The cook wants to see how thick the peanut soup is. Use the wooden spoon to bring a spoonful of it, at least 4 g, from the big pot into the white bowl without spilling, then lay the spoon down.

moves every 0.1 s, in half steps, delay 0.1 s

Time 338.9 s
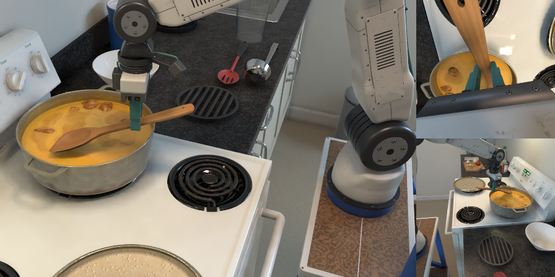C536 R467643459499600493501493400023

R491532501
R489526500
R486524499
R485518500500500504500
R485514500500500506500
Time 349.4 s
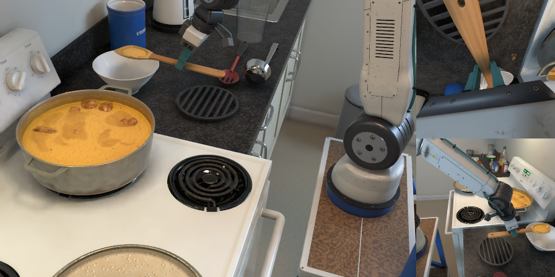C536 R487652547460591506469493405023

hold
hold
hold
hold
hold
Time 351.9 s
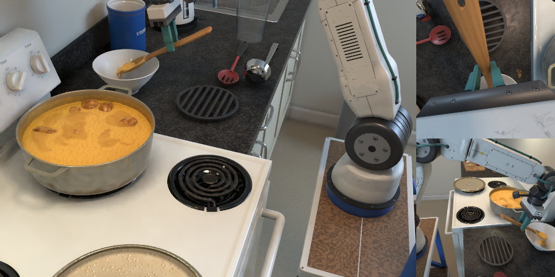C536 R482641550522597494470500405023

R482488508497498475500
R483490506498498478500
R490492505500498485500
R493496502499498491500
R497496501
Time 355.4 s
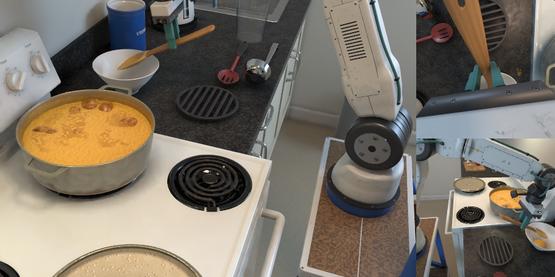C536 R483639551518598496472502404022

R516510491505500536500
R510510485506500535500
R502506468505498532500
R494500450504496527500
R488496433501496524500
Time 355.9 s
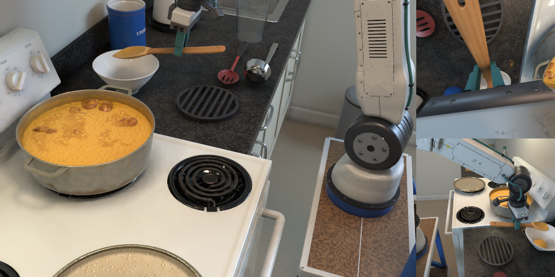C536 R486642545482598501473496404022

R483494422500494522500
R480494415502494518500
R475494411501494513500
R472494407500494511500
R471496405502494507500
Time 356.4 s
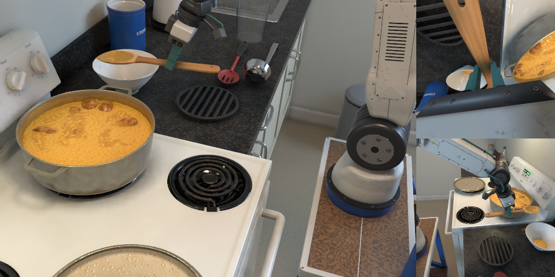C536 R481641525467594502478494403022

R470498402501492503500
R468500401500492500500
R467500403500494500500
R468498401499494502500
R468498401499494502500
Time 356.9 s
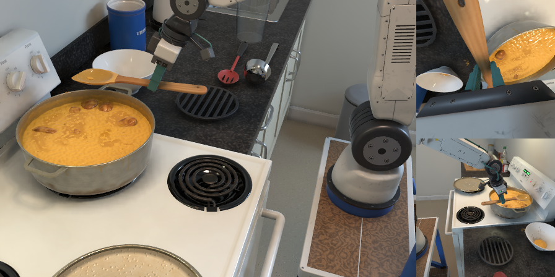C536 R472640495464593501485495401022

R468498401502494501500
R466498401502494501500
R468500401500494500500
R467498403500494500500
R468498401500494500500
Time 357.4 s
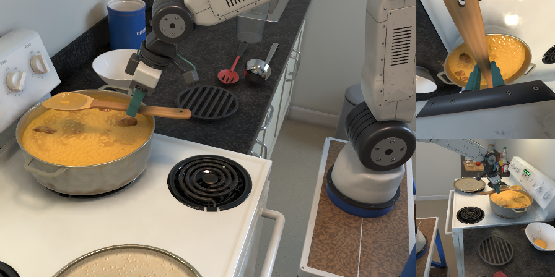C536 R463640467464593500490496401022

R468498401499492502500
R465500403501492503500
R465498403502494501500
R468498401500494500500
R467500403499494502500
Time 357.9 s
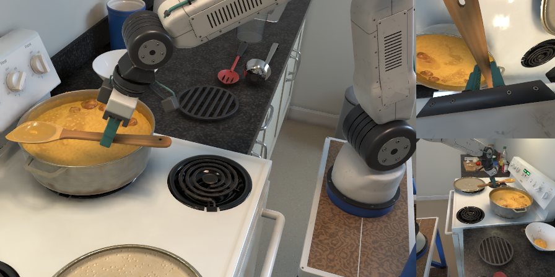C536 R453640440464593499496498400022

R466506405499494502500
R473522421502494501500
R479542438502496501500
R487564463
R492580482501498503500
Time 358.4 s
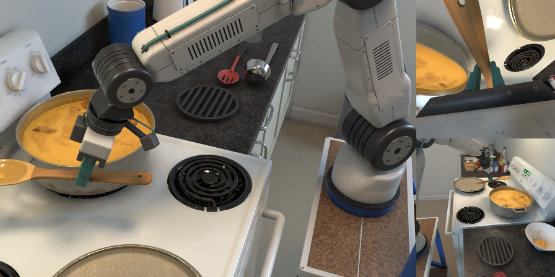C536 R446647418463593499501499400022

R498588495
R500588500
R500580504
R499570504502500501500
R499552502
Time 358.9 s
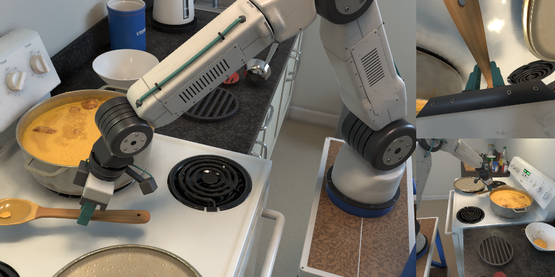C536 R445670417462593499502500400022

R502534501
R502522501
R500520500
hold
hold
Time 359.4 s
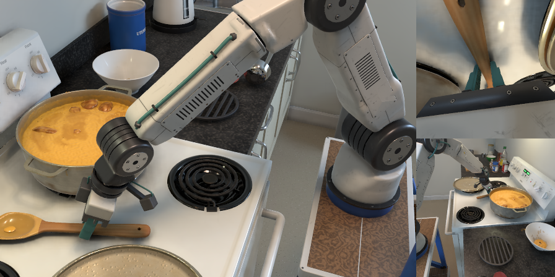C536 R445679417462593500502500400022

R502498501
hold
hold
hold
hold
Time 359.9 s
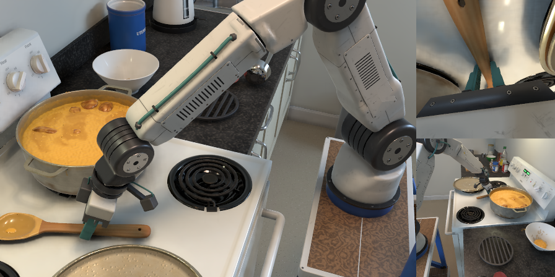C536 R445679417462593500502500400022

hold
hold
hold
hold
hold
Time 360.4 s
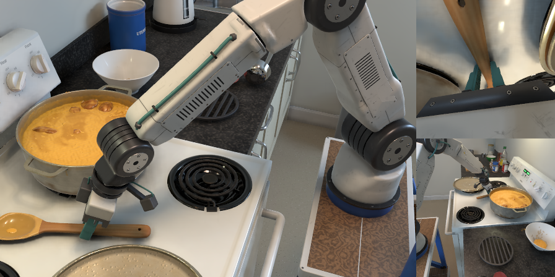C536 R445679417462593500502500400022

hold
hold
hold
hold
hold
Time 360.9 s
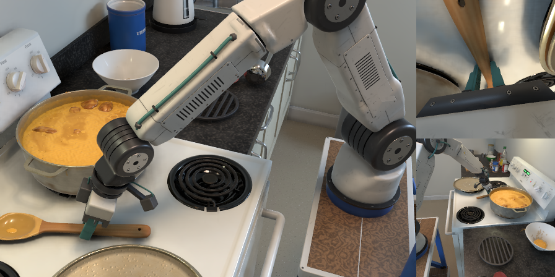C536 R445679417462593500502500400022

hold
hold
hold
hold
R500500500499500502540
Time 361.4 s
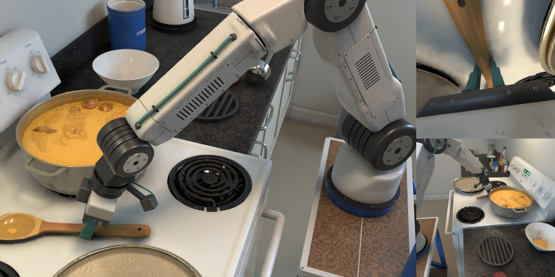C536 R445679417462593500502500400022

R500500500500500500540
R500500500500500500540
R500500500500500500540
R500500500500500500526
hold
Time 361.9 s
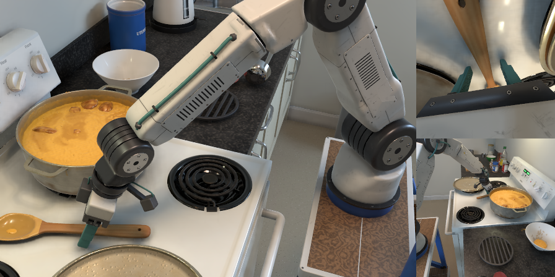C536 R445679417462593500502500400062

hold
hold
hold
hold
hold
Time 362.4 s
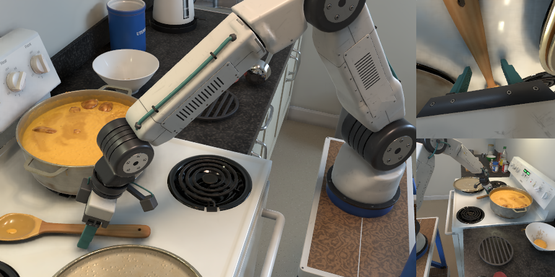C536 R445679417462592499502500400066

hold
R504490500
R506478500
R513462501
R517446500
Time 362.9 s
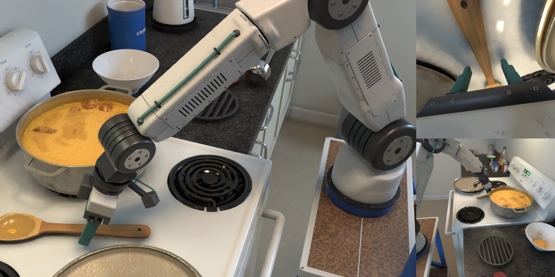C536 R446676417462592500502500400066

R524428499
R526418499
R528410500
R527410502
R528410500
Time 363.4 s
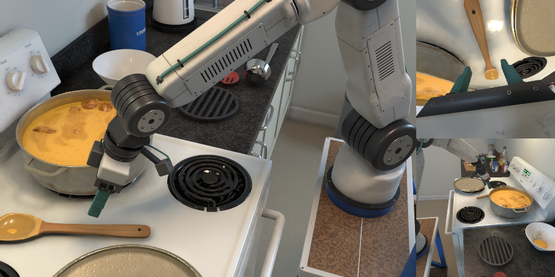C536 R453654417462592499502500400066

R526414499
R523424501
R519438501
R513456499
R509474499
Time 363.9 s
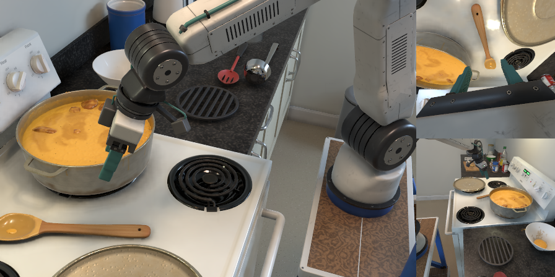C536 R459635418462592499502500400066

R504490501
hold
hold
hold
hold
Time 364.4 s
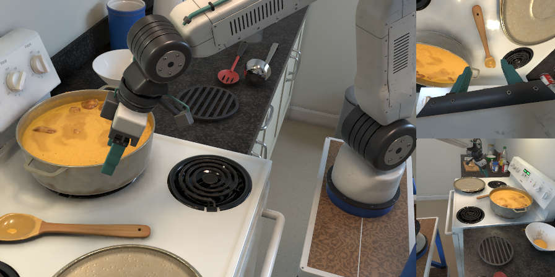C536 R460631418462592499502500400066

hold
hold
hold
hold
hold
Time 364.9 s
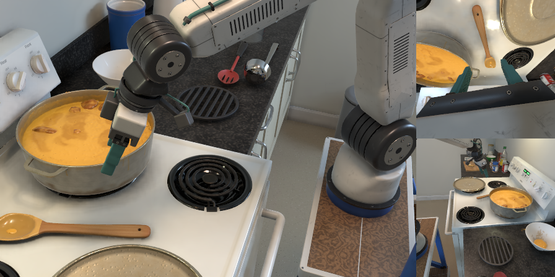C536 R460631418462592500502500400066

hold
hold
hold
hold
hold
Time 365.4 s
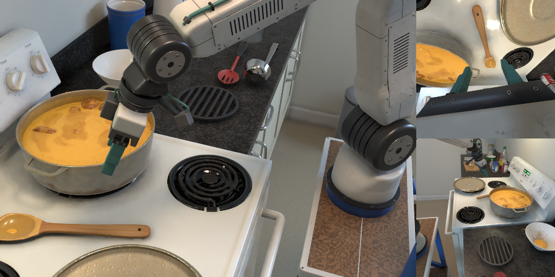C536 R460631418462592500502500400066

hold
hold
hold
hold
hold
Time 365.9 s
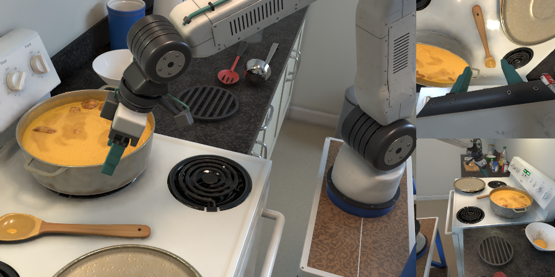C536 R460631418462592500502500400066

hold
hold
hold
hold
hold
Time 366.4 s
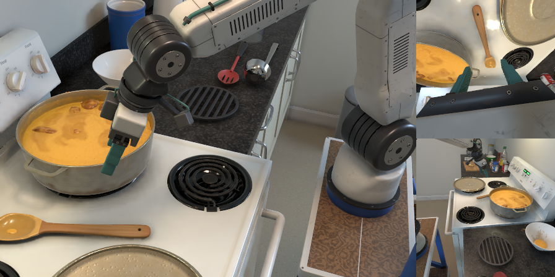C536 R460631418462592500502500400066

hold
hold
hold
hold
hold
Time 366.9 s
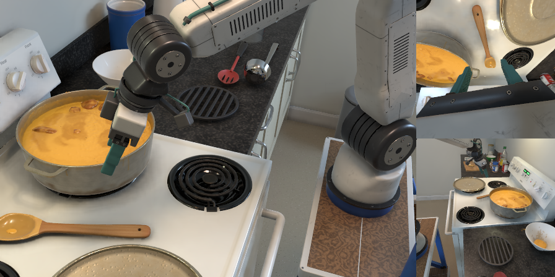C536 R460631418462592500502500400066

hold
hold
hold
hold
hold
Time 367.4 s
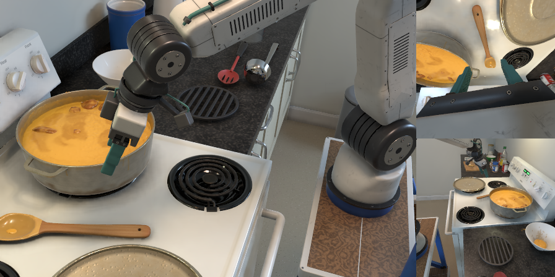C536 R460631418462592500502500400066

done
